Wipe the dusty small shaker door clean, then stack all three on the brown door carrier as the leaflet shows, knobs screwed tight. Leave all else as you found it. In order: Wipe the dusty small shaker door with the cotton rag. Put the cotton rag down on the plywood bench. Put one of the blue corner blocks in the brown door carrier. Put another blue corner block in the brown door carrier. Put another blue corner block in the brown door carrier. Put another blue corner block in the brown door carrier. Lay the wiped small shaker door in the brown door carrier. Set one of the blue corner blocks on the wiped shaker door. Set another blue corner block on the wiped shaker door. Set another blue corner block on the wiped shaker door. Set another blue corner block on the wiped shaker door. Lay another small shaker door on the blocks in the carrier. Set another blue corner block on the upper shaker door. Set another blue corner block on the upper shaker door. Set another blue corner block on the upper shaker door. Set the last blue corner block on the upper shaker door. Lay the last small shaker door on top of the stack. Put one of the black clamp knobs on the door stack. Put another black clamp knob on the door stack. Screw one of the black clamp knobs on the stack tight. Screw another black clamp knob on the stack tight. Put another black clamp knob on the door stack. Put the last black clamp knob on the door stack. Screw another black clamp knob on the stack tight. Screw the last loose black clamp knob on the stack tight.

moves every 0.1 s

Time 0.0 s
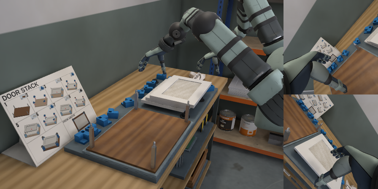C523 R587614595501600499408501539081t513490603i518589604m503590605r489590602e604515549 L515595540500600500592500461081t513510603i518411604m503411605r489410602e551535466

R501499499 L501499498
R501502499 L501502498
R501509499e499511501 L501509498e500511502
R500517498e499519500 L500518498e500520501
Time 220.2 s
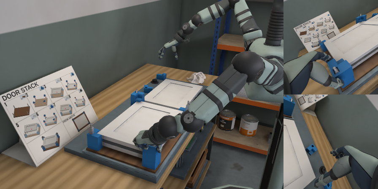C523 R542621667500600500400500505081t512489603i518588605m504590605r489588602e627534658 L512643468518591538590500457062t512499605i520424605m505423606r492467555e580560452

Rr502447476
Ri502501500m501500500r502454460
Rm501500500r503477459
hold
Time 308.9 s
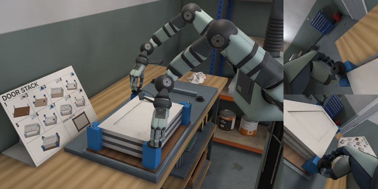C523 R499635584500600500456500410033t515516604i520561605m506561604r492535549e557545591 L517634467500600500503500600035t512485604i520438605m505437605r492466556e564543474

R502500500500457500500 L501500500500454500500t501500500i500504500m500505500
R502500501501478500500t499502500i500501500m500499500 L501500500500476500500t502498500i500499500m500501500e494518515
R502498498501494500500t500510498i500497499m499494499r500500499 Lt502489499i500503499m500503499r500500499
R503497497t501518495i499492498m499490497r500500497 Lt502477495i499510498m500509497r500500497
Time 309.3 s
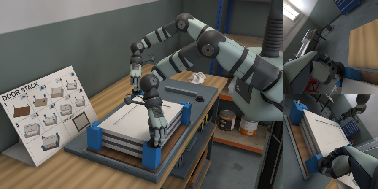C523 R499635585500600501495501400030t513518604i520559605m506562605r492534555e554554596 L517635468500600500462500592030t512484604i520441605m505441605r492466556e560551479

Rt500513497i499494499m500494498 Lt503470490i498514496m499513495
Rt501514497m500494499r500500498 Lt502472490m499509496
R501499497499510500500t502516495i499494498m500493498r500500498 L502500496500511500500t502476493i499512497m500507498r500500498
R501498497499531500500t501516496r500500498 L502499496500533500500t501479494i499510497m500506498r500500498
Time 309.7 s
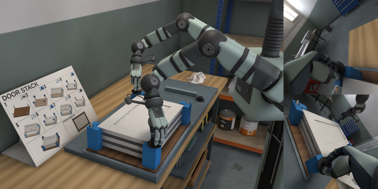C523 R499635585500600500490500401025t513521604i520557605m505559605r492534552e554553595 L517635468500600500467500594024t513481604i519443605m505445604r492466552e561550479

R501498497500547501500t501519494i499491498m500491497r500500498 L502499497500550500500t501482495i500508498m500504499r500500498
R501498498501553501500t501521494i499490498m500490497r500500498 L502500497501555500500t501486497i499506499m500502500r500500498
R501498499500554500500i499491498r500500498 L502500498501557500500t500490498i500505499m500501500r500500498
R501498500500554500500t502520494i499492498r500501498 L502500498501557500500t498492498i499504499m501500500r500500498
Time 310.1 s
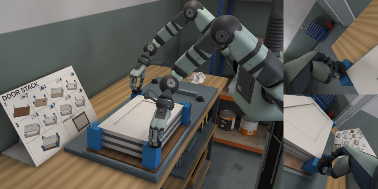C523 R499635584501600500425500434023t512521604i520556605m505559605r492534549e561538586 L517635468500600500542500591025t514481605i520443605m505445604r492466550e568537471

R501498500500554501500t502516495i499493498m500492497 L502500499501557500500t497494499i500503499m500499500r500499499
R501498500500553501500t502513497i499494499m500493498 L503500499501557500500t497495499
R501498500500551501500t502510498i499495499m500494499r500501499 L503500500500555500500t498493499i499506499m500502500
R501498500500549500500t502508498 L503500500500552500500t499491498i499509498m500504499e510494455
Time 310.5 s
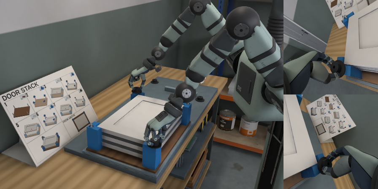C523 R499635584500600500400500506024t513522604i520557605m506560605r492535548e564530569 L517635467500600500595500531025t512479604i520440606m505444605r492465549e574529454

R502498500500548500500t502507498i499496498m499494498 L503500502501551500500t501491498i498511498m500504499r500499499e509499454
R502499500500547500500t502505499i499496499 L504499503501550500500t501493499i499509499
R503499500500547500500t501504499 L505500503501551500500t502495499i499508498m500502499
R503498499499549500500t500507499i499493499m500492498 L505500503502553500500t502496499i500508498r499499499
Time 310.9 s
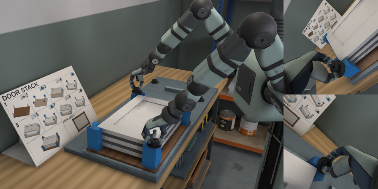C523 R499635584500600500427500569025t514522604i521558605m505561605r492536547e562533551 L516635467500600499592500460023t511478604i520439606m505444605r492464548e578531435

R504499499499552500500t500510497i498492498m500491497 L506500503501556499500t502497499i500508498m500502499
R504499499499553500500i498491498 L507499503501557500500t503496499
R505499499499554500500t500508498i498492498 L507499502501558500500t504494499i499511498m500504499r500501500
R506499499499554500500 L506499501501558500500t504492498i498512497m500506498
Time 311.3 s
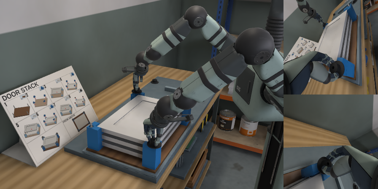C523 R498635585499600500496500600024t515523604i520558606m505560605r492536547e556541546 L516635467500600500533500406025t510478604i521440606m504442605r491464547e573539428

R506499498499554499500 L507499501501557500500m500507498
R506499497498554499500t498509498m500493498 L507499500501557500500t505491498
R506500496498554499500 L506499499500558499500i499510498m501505498r500499500
R505500496498554499500 L506499498500557499500t506488498
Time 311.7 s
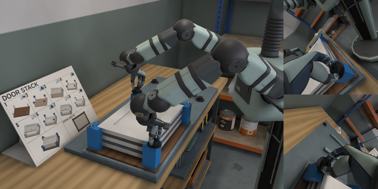C523 R499635586499600501569500572025t515521604i520558605m505559605r492536547e547556550 L516635468500600499452499412024t510480604i520442605m504444605r491464547e562549437

R505500496498554500500i499493498m500495498 L506500497501557500500
R505500495498553500500t497510497i499494498e486539529 L506500496501557500500
R505500495497553500500e492526537 L505499496500556500500t506489498i499506498m501503499
R505499495497553499500t497511497e497516541 L504500496500557500500t506489498m500502500
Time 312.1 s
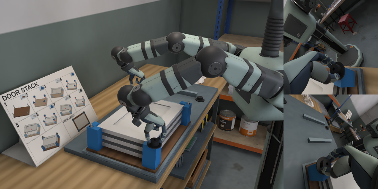C523 R499635586499600502599501512025t515520604i520557605m506558604r492536547e541570561 L516635468499600500406499466025t511482605i520444605m505444604r491463547e554556451

R504499496497553499500e501511538 L503500497500556499500t504491498i500504499m500501500
R503499496498536499500t500506499i500499500m500499500e501508527 L503500497500538499500t500496499i500502500
Rt502501500i500501500m500502500e500506511 L504501498t498500500i500500501m500500499
R503499495499485500500t503500500 L504501498501485500500i500499500m500499500
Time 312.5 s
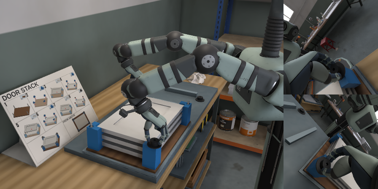C523 R499635585500600501588500452027t513517604i520557605m506557604r492536547e541571572 L517635468500600499404500529027t515484605i520444605m505445604r491463547e554559464

R502500496499461500500i500502500m500502500 L503501498500460500500t497499500m500498500
R502500497500449500500t500501500m500502500 L503501498500448500500t498499500i500498500
R502499498500446500500t499500499i500503500m500503500 L503500499500444500500t500500499i500497500m500497500
R502498499500445500500t500498500i500503500m500503500 L503498500501443500500t501503499i500495500m500495500
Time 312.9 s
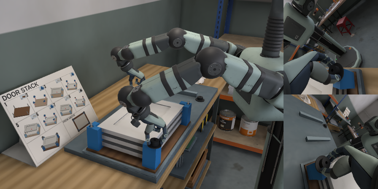C523 R499635584499600500599500517031t515517604i520560605m506560604r492536547e542564560 L517635467500600499408500461031t511485605i520442605m505442604r491463547e555556448

R502498500500446500500t500498500i500502500 L502498501500444500500m500496500
R501498500501447500500 L501498501500444500500t501502500i500497500r500501501
R501499501501447500500 L501499501500445501500t501499500i500498500m500498500r500501504
R501499500501447500500i500499500 L501499500500445501500m500498501r500501504
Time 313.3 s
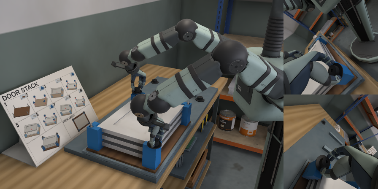C523 R499635584500600499557501582035t515515604i520563605m506562604r492536547e550552546 L517635468501600500467500406037t512488604i520437605m505438604r491464549e564547435

R500499500501447500500e520478477 L501499500500445501500t500498500r500501505
R500499500501448500500i500498500e518476495 L501499500500445500500t500498500r500501504
R500500501501447500500i500497500e516472515 L500499501500444500500r500501503
R500500501501447500500i499496499e514473525 L500499501499445501500
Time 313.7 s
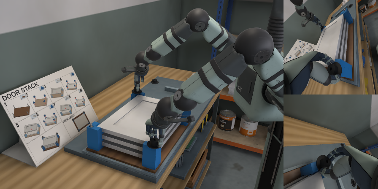C523 R500635584501600500482500598036t515515604i521564605m505562604r492536547e558541543 L518635468501600500547500412037t512485604i520437605m505435606r491466554e574538429

R499500501500446500500i499495499 L500499500499444501500
R500500500500447500500 L501499500499445500500m501501499
R501499500500449501500m500499501 L501500499499447500500m501503499e499487535
R501499500500449501500i500497500 L500500499499447501500e491497531
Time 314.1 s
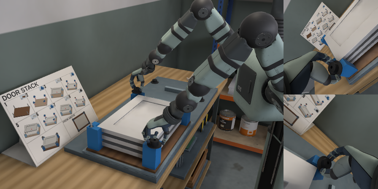C523 R499635585501600500417501556035t515515604i520562605m505563604r492536547e563532555 L518635468501600500597499474038t512485604i520435605m506434605r491466555e577530439

R501500500500450500500m501499500 L500500499499447501500e484506530
R501500500501449500500 L501499499500446500500i500502500m499503500e482508543
R501499501501448500500 L501499500500445500500
R502499501501446500500i500501500m500499500 L500499501499444500500i500502500m499500500
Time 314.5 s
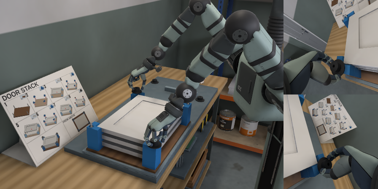C523 R499635584500600500400500494034t515515604i520559605m506562605r492536547e563531576 L518635467501600501591499542036t512485604i520436605m505437605r491466555e571532455

R502500501500446499500i500503500m499500500r500499502 L500500501499444500500m500499500
R501500500500446499500t499500500r500499503 L500500500499443500500r500500501
R501500500501446500500t498500500i500501500r500498505 L501501499499443500500i500501500
R501500499501447500500t498504500i500496500m500497500r500499507 L501501499500445500500t500497500i500504500m500504500
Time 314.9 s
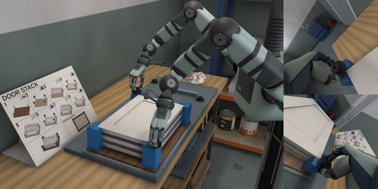C523 R499635584500600500443500418035t514515604i520562605m505562605r492535550e559542590 L517635468500600500520500598035t512485604i520437605m505437605r491466555e564541471

R502500498500447499500t499505500m500496500 L502501499500444500500t500495500i500505500m500505500e485535527
R502500500500461499500 L502500500500458500500i500505500m500505500
R502499501501483500500i500501500m499500500 L501499500500482500500t502496500i500501500m500500499
Rt500512498i499497500m500496499r500500498 Lt502488498i499505499m500503499r500500498
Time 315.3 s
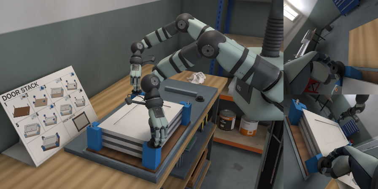C523 R499635585500600500495500400029t513518605i520559605m505560605r492534555e554555596 L517635468500600500462500592028t511482604i520442606m505442605r491466555e560551479

R503498497500500500500t501520494i499491498m500491497 Lt503481495i499509497m500507497
Rt502524492i499489497m500489496r500500497 Lt503478493i499509497m500508497r500500498
Lt503477493r500500498
R502498497500514500500t501522493i499490497m500487496r500500498 L502499497500515500500t502477493i499511497m500506498r500500498
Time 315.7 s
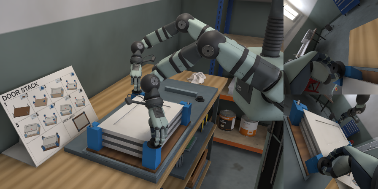C523 R499635585500600500495500400024t514521604i520556605m505559605r492534552e554555596 L517635469500600500462500592024t512480604i520443605m505445603r491466553e560551479

R501498496500535500500t500513497i499494499m500491498r500500498 L502499497500537500500t502479494r500500498e513475493
R501498497500549501500i499495499r500500498 L502499497500552500500t502481495m500506499r500500498
R501498499500553501500t501512497i499497499m499495498r500500498 L502499498501557500500t502482496i498510498m499505499r500500498
R501498499500553500500t502511497i499498499r500500498 L501500498501557500500t501485496i498508498m499503499r500499498
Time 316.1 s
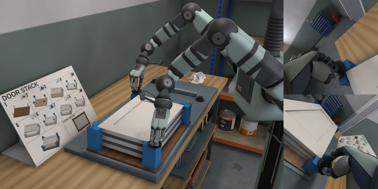C523 R499635584500600500437500422025t512520604i520556605m505558605r492534550e559541589 L517635468500600500527500596024t513480604i520442605m505445604r491466550e567539474

R501498500500554500500t503509498m500495498r500500498 L502500499501557500500t500488497i499507498m500502499r500499498
R501498500500554501500m500493498r500501498 L503500500501556500500t499491498i499506499m500501500r500499498
R501498499500554501500t502512497i499494499m500491497 L503500500501557500500t499493499i499506499r500499498
R501498499500551501500t501515497i499493499m500490497 L503500501501555500500t499492498i499509498m500503499
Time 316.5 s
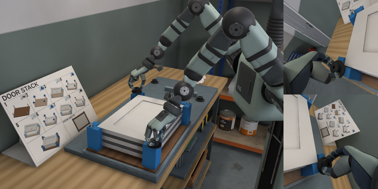C523 R499635584501600500402501482025t513521604i520557605m505560605r492535548e563531574 L517635467500600500584500554025t513479604i520440606m505444604r491465548e573530459

R501498499500548501500t501515496i499492498m500489496r499501499 L504500501501552500500t498492498i499510498m500504499r500499499e510495453
R502498500500547500500t501514496i499493498 L504500502501550499500t498493498i499509498e508501454
R502498500499547500500t502511497i499494498m499492497 L505500503501550499500i499510498
R503498499500547500500t502509498i499495499m499492498 L506500502501550500500
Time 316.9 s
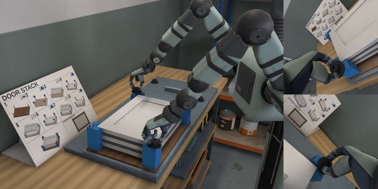C523 R499635584501600499418501558024t513522604i520557605m506560605r491536547e563532555 L516635467501600500596499473025t511478604i520440606m505442605r491463547e577530438

R503498499500550500500t501508498m499493498 L506500502501553500500t502492499i499511498m500506498
R504498499499553500500m500491497 L506500502501556500500
R504499499499554500500t500507498m500491497 L506500502501558499500m500507497
R504499499499554500500 L507500501501558499500i500508498m501506498
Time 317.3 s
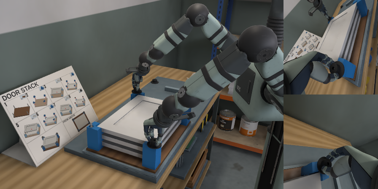C523 R498635585500600500481500598025t515522604i521558606m505560606r491536547e558539547 L516635468500600500548500413024t509479604i520441606m504443605r491463547e575538427

R505499498499554500500t499506499 L507500500500558500500t504493499i500506498m501504499
R505499498499554499500 L507500500500557500500t505495499
R506499497498554499500t499507498 L507500500501557499500i499505499m500503499
R505499496498554500500t499509498 L506499499501557499500m500504499
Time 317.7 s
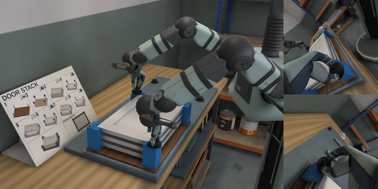C523 R498635586499600501556500583025t515521604i521557605m505559605r491536547e548553549 L517635468500600500468500405026t510482605i520444605m505442605r491463547e564546434

R505499495498554500500 L504500498500558500500t504490498m500505498
R504500495498554499500t497508498m500494498 L503500499500557500500t502487497i500504499m500506498
R503500496497553499500e488537530 L503500500501556500500t500487497i500503499
R503500497497553500500e494521538 L503500500501556500500t499487497
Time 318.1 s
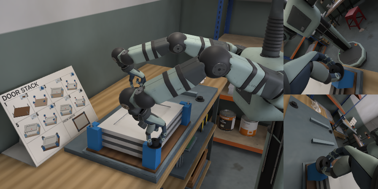C523 R499635585499600501596500526025t515520604i521558606m505557604r491536547e541569558 L517635468500600500413499451025t514482605i520445605m505444604r491463547e555556448

R504500498498554500500e498513541 L503500500500557500500t498487497
R504499498498550500500t499508499i498495499m500498500e501507537 L503500501500553499500t498490498i500501500m500503499
R504499498498531500500t500503500i500499500m500499500 L504500501500533499500t499496500m500501500
R503500497498508500500t502501500i500502500m500501500 L504501501500509500500t499500500i499500500m500499500
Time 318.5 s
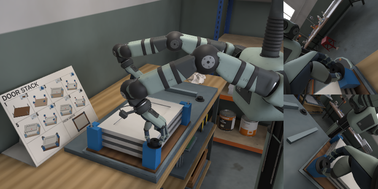C523 R499635585500600501588501453026t512518605i520557605m505556605r491536547e541571571 L517635468500600499404500529026t516483605i520445605m505444604r491463547e554559464

R503500497499480500500t502501500m500502500 L504501500501479500500t498500500i500499500
R503500497500458500500t502501500i500502500 L503501499501456500500t499500500m500498500
R502499497501448500500t501501499i500502500m500502500 L502500498500446500500i500499500m500498500
R502498497501446500500t500499499i500504500m500504500 L502500498500444500500t501501499i500497500m500496500
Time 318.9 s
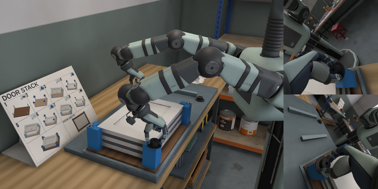C523 R499636585500600500599500490030t515516605i521559605m505558605r491536547e541567563 L517635468500600500401500488030t514486605i520444605m505443604r491463547e554557452

R502498499500445500500t499497499i500504500m500504500 L502499499500443500500t501502499i500497500
R502498500500446500500t499497500 L502498500500443500500i500497500m500497500
R501498500501447500500t499499500i500502500m500502500r500499503 L502498501500445501500t499500500i500496500m500497501r500501504
R501499501501446500500t499501500r500499504 L501499501499444501500t498498500i500496500
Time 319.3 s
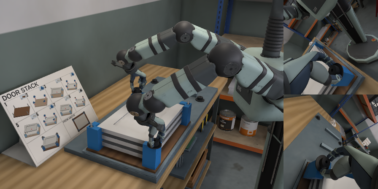C523 R499635584500600499569500572036t514514604i521563605m505562605r491536547e548555548 L517635468500600500452500412035t515487604i520440605m505438604r491464548e561549437

R501499500501447500500r500499504 L501499500500445500500r500501504
R500499501501448501500r501499504e520477480 L501499500500445500500m500499500r500501504
R500499501501448501500e517475499 L501499500500445501500i500499500r500501504
R500500501501447500500m500501501e515471518 L500499501499444501500
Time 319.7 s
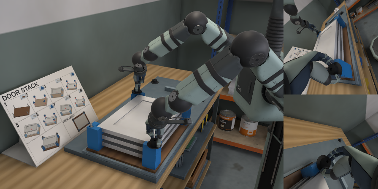C523 R500635584500600499497501600036t514515604i521565605m505563605r492534553e557543541 L518635468501600500532500405036t513485604i520437605m505436605r491465554e572539429

R500499501501447500500i499499500r500500501e514474525 L500499501499445500500r500501502
R500499501501446500500 L500499501499445500500
R500500501501448500500 L500499500499446501500
R500499501500449500500i500499500 L501500500499446501500m500502500e497489534
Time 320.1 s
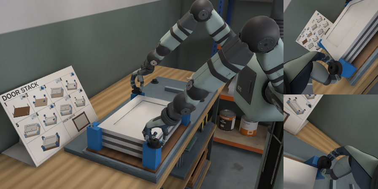C523 R500635584501600500427501568037t513515604i520564605m505564606r492534554e562533552 L517635468501600500591499459037t513485604i520436605m505435605r491466555e577531436

R501500501500450500500m500499499 L501500500500447501500e489500528
R501499501501449500500 L500499500500447501500m500503500e483507531
R501499501501448500500 L500499499499446500500
R501499501500447500500 L500499500499444500500i499502500e484510556
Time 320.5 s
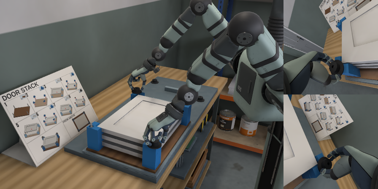C523 R499635584501600500400501509036t513515604i520564605m505564605r492534554e564531572 L517635468500600501596500526037t513485604i520435605m505437605r491466555e572532450

R501500502500447500500 L500499501499444500500m500499500
R501500501501446500500r500500501 L501501501499443500500m500499500
R502500499501446499500 L501501499499444500500
R502500499501446499500t499500501i500499500r500500502 L501501499500444500500i501500500m500501500
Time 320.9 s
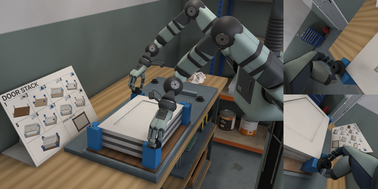C523 R499635584500600500431500428036t513515604i520564605m505563605r492534554e560539588 L517635468500600500536500593036t513485604i519437605m505437605r491466555e565540469

R502500498500447499500t499504501i500495500m500496501 L501500499500444500500t500496500i501504500m500505500e485531529
R502500499500448500500i500495500 L502500499500445500500t500495500e489532532
R502500501501465500500t500506500i500495500m500495500 L502500500500463500500t500500501i500504500m500505500
R502499500501486500500t500504499i500499499m500499499 L501499500500485500500t501498500i499500500m500501500
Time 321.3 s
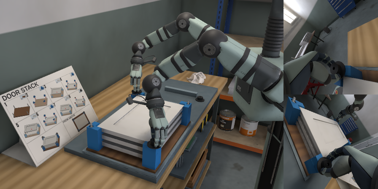C523 R499636585500600500492500400029t513518605i520559605m505560606r492534556e554554596 L517635468500600500464500593029t512483605i520441605m505441605r491466555e560551479

Rt500510498i499495499m500495499r500500498 Lt501489498i499505499m500505498r500500499
Rt501516496i499492498m500493498 Lt502478494i499510498m500510496r500500497
Rt502521494i499491498m500491497r500500497 Lt502475492i499512497m500511496
Rt502519494i499494498 Lt502477493i499510497m500508497
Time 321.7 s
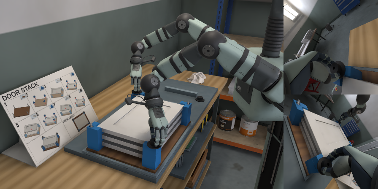C523 R499636585500600501495501400025t513520605i520556605m505559605r492534554e554555596 L517635468500600500462500592024t513481604i520443605m505445604r491466554e560551480

R501498498500508500500t500511497i500497499m500495498r500500498 L502500497500509500500t502480495i499510498r500500498
R501498497499528500500t500509498i500498500m500496499r500500498 L501500497500530500500t501482495i499509498m500506498r500500498
R501498497500546501500r500500498 L501499497501548500500t501484496i499507499m500505499r500500498e516469489
R501498498500552501500t500511498i499497500r500500498 L502500498501555500500t501487497i499505499m500504499r500500498
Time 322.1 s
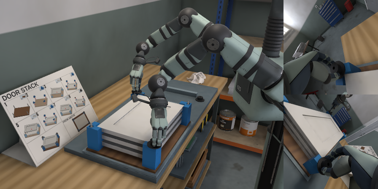C523 R499636585500600500459500409026t513519604i520556605m506559605r492534551e557546592 L517635468500600500500500600024t513480604i520443605m505445604r491466551e564544476

R501498499500554501500t501513497i499497499m499495498r500500498 L502500499501556500500t501490498i499504499m500503499r500499498
R500498500500553500500t502514497i499495499m499493498r500500498 L502500500501556500500t500492499i499504499m500501500r500499498
R500498500500553500500t502511498i499496499r500501498 L502500500501556500500t498494499i499504499
R500498500500553501500t501507499i500497500m500494499 L502500501501556500500i500505499r500499499
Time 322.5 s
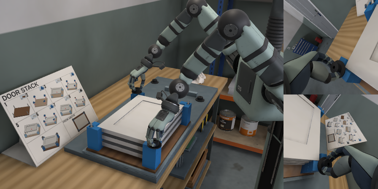C523 R499636584501600500406501466024t513521604i520556605m505560605r492534549e563533580 L517635467500600500574500567025t514480605i520440606m505444605r491465549e572532466

R501498500500553501500m500495499 L502501501501556499500t498495499i500505499m500503499
R501498500500550501500t500505499m500496499r500501500 L503501502501553499500i500507499e508494452
R502498500500548501500i499497499 L504500502501550500500i499508498m500505498e507499454
R502499500499547500500t501504499r500500501 L505500503501549500500t500495499r500499499e504507449
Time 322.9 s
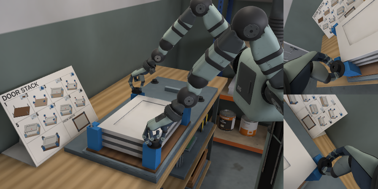C523 R499636584500600500408500538025t512521605i520557606m505561606r492536548e563531560 L516635467500600500600500496025t513478604i520439606m505442605r491465548e577528447

R503499501499547500500t501502499i499498499r500499502 L505500503501550499500i499509498m500506498
R503499500499549500500r500499502 L505500503501552499500t502494499m500507498
R504499500499551500500t501503499i499497499m500494498 L506500503501555499500t503493498i499510498m500508497
R505499500499554500500t501507499i499494498m500492497 L506500503501557499500
